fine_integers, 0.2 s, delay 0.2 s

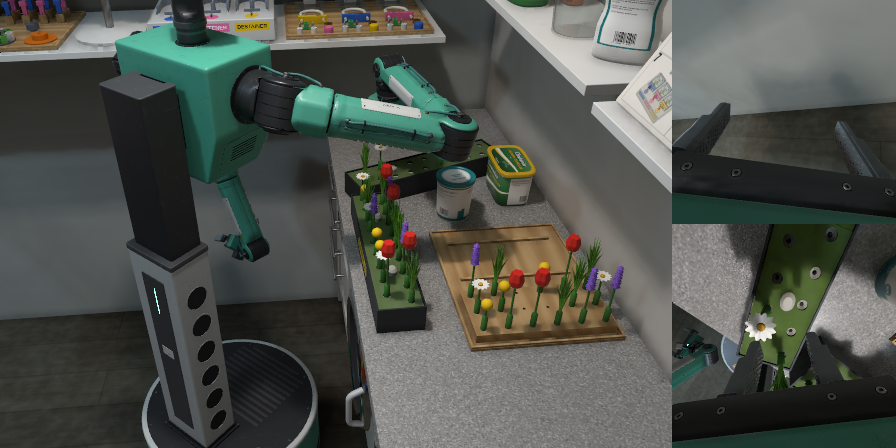R 517 -243 1097, -1 0 -100, 5 -100 0, 47. L 330 287 586, 24 86 -44, 59 -49 -64, 110. Base. Camera -893 -1175 1939, 65 52 -56, 62 -79 -2
51749,-24307,109737,-31380,-722,79,4659,33015,28661,58608,-20269,-5240,-6444,11000,0,0,0

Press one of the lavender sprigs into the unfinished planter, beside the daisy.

47914,-33337,111327,-31412,-473,133,4659,32982,28616,58650,-20263,-5240,-6450,11000,2,5,5
